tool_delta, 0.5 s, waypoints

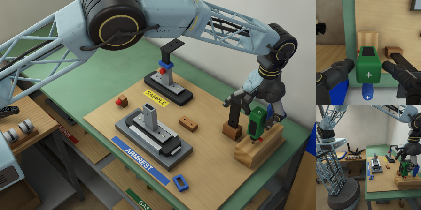R 269 835 788, -3 100 0, -67 -2 74, 55, tips 0 -40 176, 30 106 170, 0 38 178, -30 106 170. Camera 1872, -4 70 72, 100 6 0

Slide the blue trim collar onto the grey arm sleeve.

R502501484500500499513t500494500i500518488m500506500r500518488
